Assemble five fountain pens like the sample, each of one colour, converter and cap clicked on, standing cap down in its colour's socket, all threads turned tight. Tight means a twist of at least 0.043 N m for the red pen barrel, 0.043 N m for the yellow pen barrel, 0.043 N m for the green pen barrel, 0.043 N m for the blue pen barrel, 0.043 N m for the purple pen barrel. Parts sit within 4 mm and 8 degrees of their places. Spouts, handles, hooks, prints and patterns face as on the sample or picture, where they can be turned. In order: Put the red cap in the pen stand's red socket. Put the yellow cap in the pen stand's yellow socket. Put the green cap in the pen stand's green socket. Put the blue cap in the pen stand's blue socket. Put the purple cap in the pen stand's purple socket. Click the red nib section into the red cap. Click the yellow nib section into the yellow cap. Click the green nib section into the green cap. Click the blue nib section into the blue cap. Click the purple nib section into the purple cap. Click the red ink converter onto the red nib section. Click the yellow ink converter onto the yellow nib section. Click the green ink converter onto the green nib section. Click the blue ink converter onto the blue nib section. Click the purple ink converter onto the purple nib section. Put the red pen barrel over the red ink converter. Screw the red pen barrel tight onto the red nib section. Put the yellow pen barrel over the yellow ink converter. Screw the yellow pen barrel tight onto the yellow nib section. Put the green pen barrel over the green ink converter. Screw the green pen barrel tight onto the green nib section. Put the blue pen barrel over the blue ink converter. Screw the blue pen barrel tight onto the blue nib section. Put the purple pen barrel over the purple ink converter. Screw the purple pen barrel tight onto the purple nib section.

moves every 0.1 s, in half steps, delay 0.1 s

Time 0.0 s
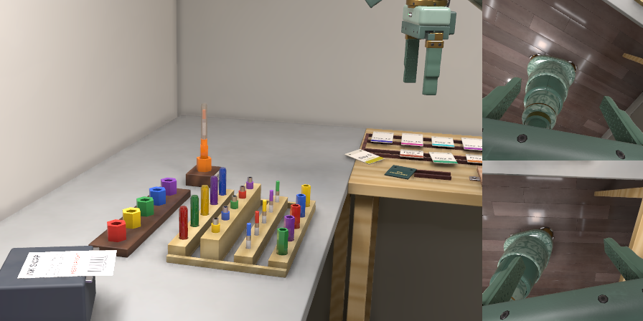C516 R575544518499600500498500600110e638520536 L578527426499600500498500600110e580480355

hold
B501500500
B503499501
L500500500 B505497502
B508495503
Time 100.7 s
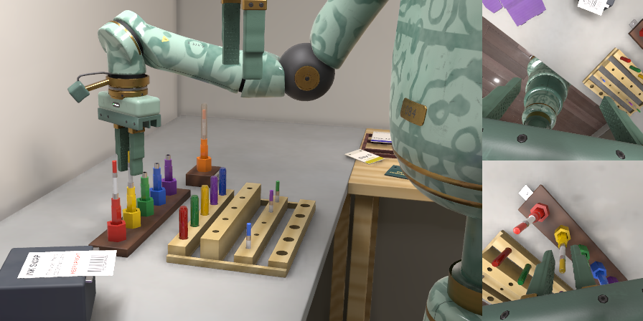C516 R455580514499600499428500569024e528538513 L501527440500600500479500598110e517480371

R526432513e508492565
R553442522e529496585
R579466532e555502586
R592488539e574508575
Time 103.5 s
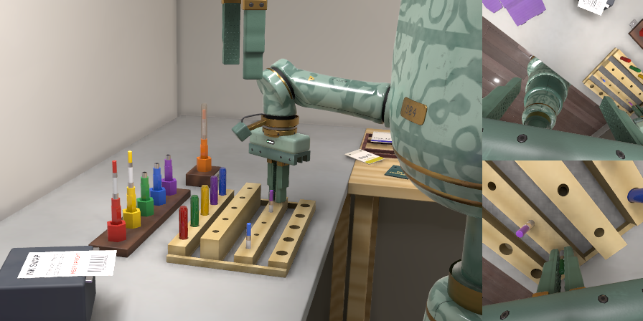C516 R519603542499600500428500569007e585547511 L501527440499600500479500598110e517480371

R500498500
R500488500
R500472500
R500450500
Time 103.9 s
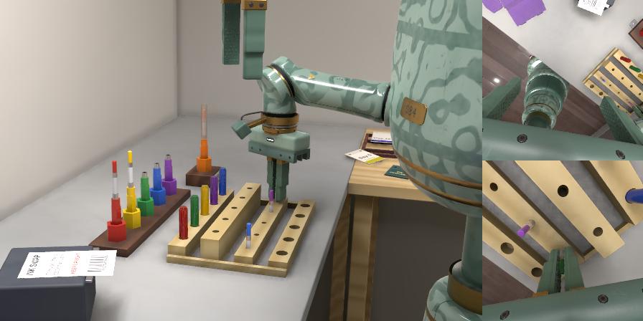C516 R519600542499600500428499569007e585547512 L501527440499600500479500598110e517480371

R492434498
R459438489e475498556
R424450485e439502562
R406460481e416502554
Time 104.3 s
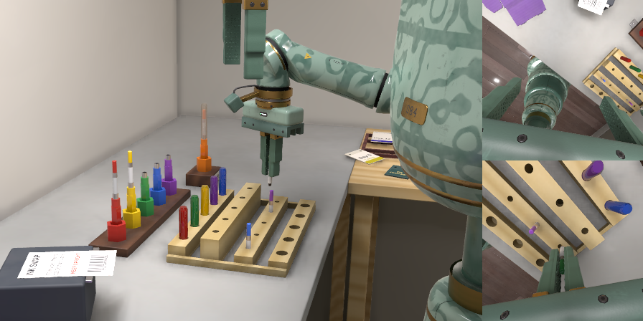C516 R511587540499600500428499569007e580546522 L502527440499600500479500598110e517480371

R400466480e408500540
R399470478e402496527
R399472478e401490514
R399474478e400486503
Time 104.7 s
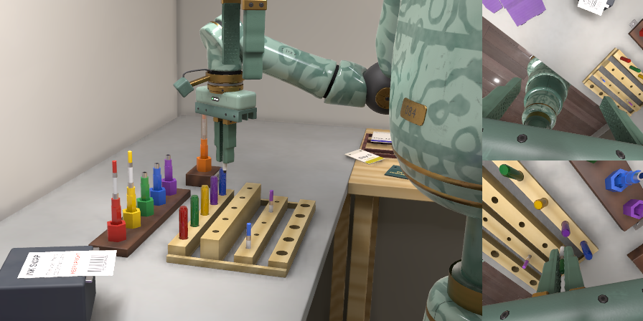C516 R492582536500600500428500569007e564546528 L501527440499600500479500598110e517480371

R399478478e401484493
R403482478e409482484
R413486482e419478476
R430490483
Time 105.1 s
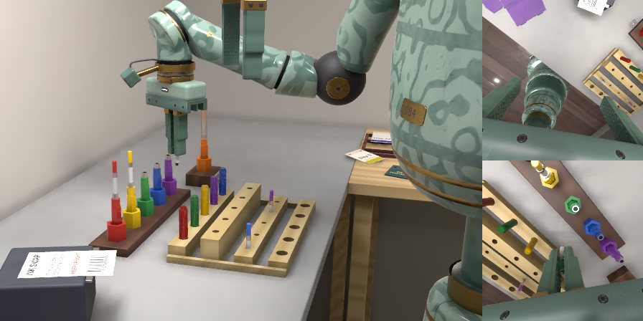C516 R471577531500600500428500570007e543542527 L501527440499600500479500598110e517480371

R444496484
R462502490
R478506494
R491506496
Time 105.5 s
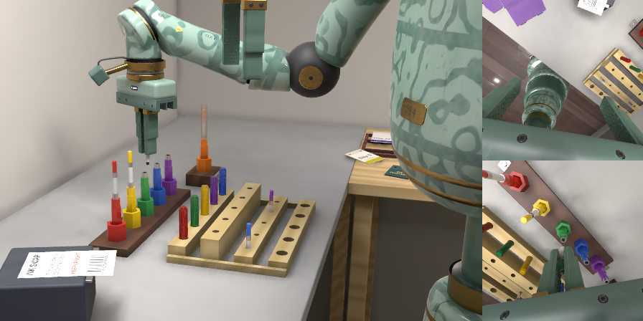C516 R460577529500600500428500570007e531538522 L501527440499600500479500598110e517480371

hold
hold
hold
R500506500
R500512500
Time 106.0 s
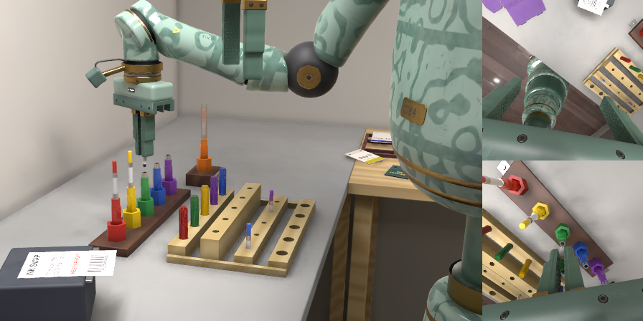C516 R459578528499600500428500569007e530538520 L501527440499600500479500598110e517480371

R500512500
R503510501
R501508502
R501506502
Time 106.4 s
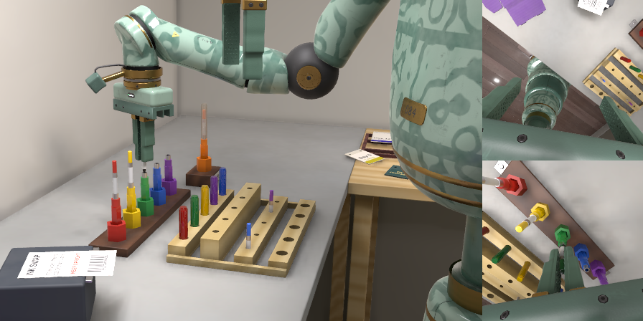C516 R459580528499600500428500569007e530539519 L501527440500600500479500598110e517480371

R500504500
hold
hold
hold
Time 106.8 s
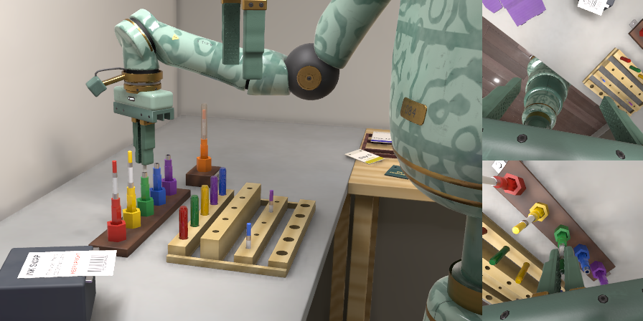C516 R459581529499600500428500569007e531539518 L501527440499600500479500598110e517480371

hold
hold
R501498497
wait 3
R500504500
R501508502
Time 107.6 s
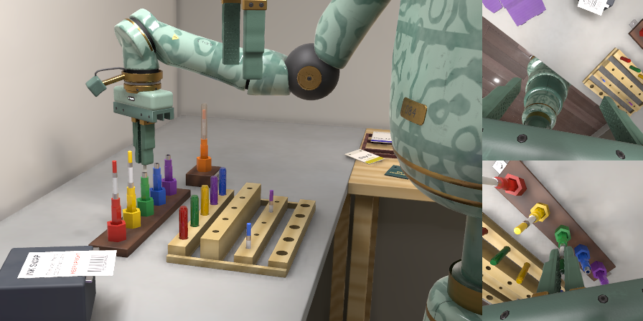C516 R459581528499600500428500569007e531539518 L501527440499600500479500598110e517480371

R503514501
R504520500
R504528500
R504532500
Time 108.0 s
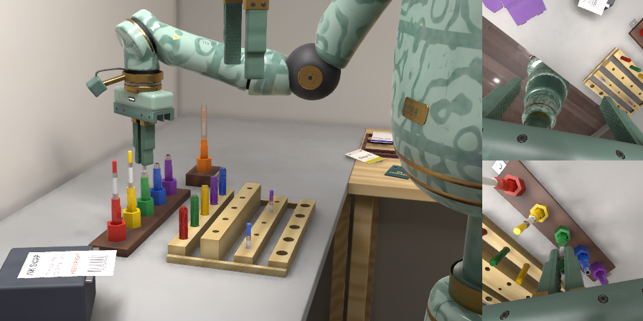C516 R459582528498600500428499570007e530539517 L502527440499600500479500598110e517480371

R504532500
hold
R503516501
R503502501e503500510
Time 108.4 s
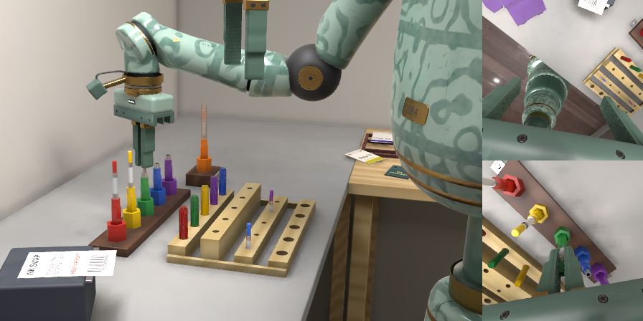C516 R459583528498600500428499570007e531539517 L502527440499600500479500598110e517480371

R503490501
R501480502
R502480499
hold
